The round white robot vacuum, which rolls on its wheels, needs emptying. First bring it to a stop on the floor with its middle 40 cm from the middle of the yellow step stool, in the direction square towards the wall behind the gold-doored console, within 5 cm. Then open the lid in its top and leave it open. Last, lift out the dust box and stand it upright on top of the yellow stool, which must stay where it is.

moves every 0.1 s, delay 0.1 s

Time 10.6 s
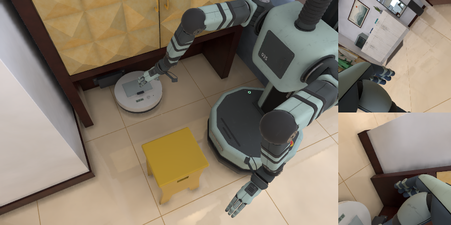C557 R480752457485593534409500459081t513490603i518589604m503590605r489590602e528641435 L569745300477593471571537561081t513510603i518411604m503411605r489410602e578642327

R500522500e500523500 L500522501e500523499
R500520501e500522500 L500520500e500521499
R501519501e500520500 L501518500e500520500
R501519500e500520500 L501518500e500520500
R500519500e500521500 L500519501e501520499
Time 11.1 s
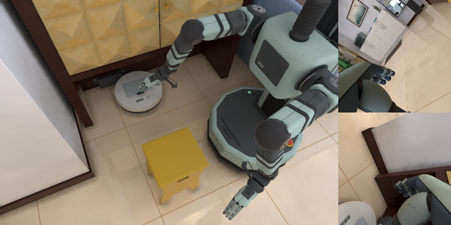C557 R480762457485593534409500459081t513490603i518589604m503590605r489590602e528650435 L569754300477593471571537560081t513510603i518411604m503411605r489410602e578651327

R500518500e500520500 L500519500e500520500
R500516500e500517500 L501516500e500517501
R500512500e501514500 L501512500e499514503
R501509501 L500508500e500510501
R501505501 L500505500
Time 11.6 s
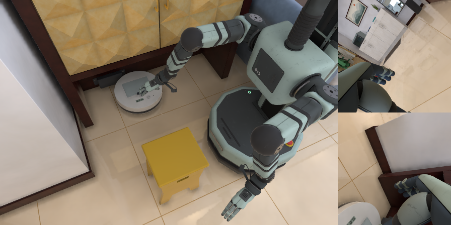C557 R479770457485593534409500459081t513490603i518589604m503590605r489590602e528659435 L569763301477593471571537560081t513510603i518411604m503411605r489410602e577660328

hold
hold
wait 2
R500500500
R500502500 L501501500
R500505500e500507500 L501505500e500507501
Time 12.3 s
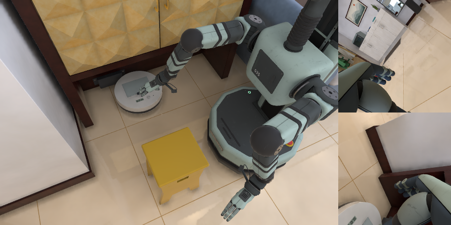C557 R480771457485593534409500459081t513490603i518589604m503590605r489590602e528660435 L569764301477593471571537560081t513510603i518411604m503411605r489410602e577661328

R501511500e500512500 L500511500e500512501
R501516500e500518499 L500516500e500517501
R500521500e500522500 L500520501e501521498
R500526500e499528500 L501526501e502527497
R500529501e499529501 L500529500e502529496
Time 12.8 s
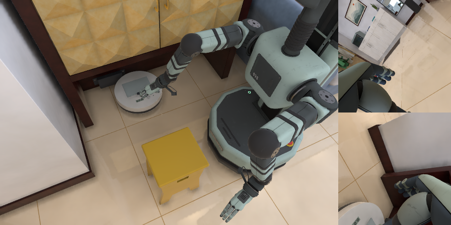C557 R480778457485593534409500459081t513490603i518589604m503590605r489590602e528667435 L569770301477593471571537560081t513510603i518411604m503411605r489410602e577668328

R500527500e499528500 L500527500e501528498
R500523500e500525500 L501523500e500525499
R501521500e500523500 L501521501e500523500
R501521500e500523500 L500522500e500523500
R500522500e500523500 L500522500e500523500
